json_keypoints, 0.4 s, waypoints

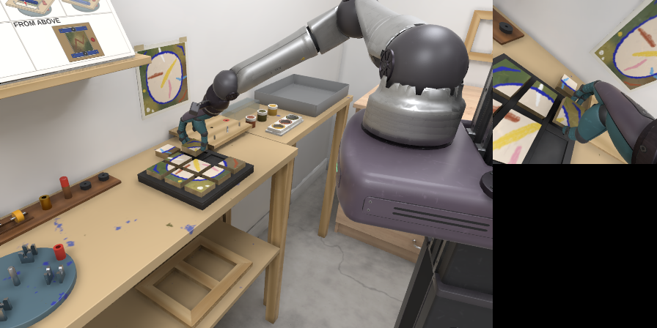R 584 -285 917, 4 -7 -100, 96 -28 5, 51, tips 15 13 124, 24 79 125, 6 79 125, -10 42 56, -22 42 51. Base. Camera 154 585 1385, 25 -84 -49, -95 -30 2
{"arm": {"points": [580.1, -277.6, 1037.0, 550.4, -275.5, 915.5, 618.2, -295.4, 919.2], "thumb": [15.0, 13.0, 124.4], "index": [24.0, 78.7, 125.5], "middle": [6.3, 78.9, 125.3], "ring": [-10.4, 42.2, 56.2], "little": [-21.8, 41.6, 50.9]}, "base": [0.0, 0.0, 0.000]}

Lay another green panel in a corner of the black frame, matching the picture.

{"arm": {"points": [581.2, -278.3, 1024.3, 556.0, -275.2, 903.7, 609.7, -290.9, 905.1], "thumb": [16.1, 31.9, 121.4], "index": [23.5, 69.4, 124.5], "middle": [6.5, 69.4, 123.4], "ring": [-10.6, 42.4, 55.9], "little": [-21.4, 41.5, 50.9]}, "base": [-0.1, -0.2, 0.000]}
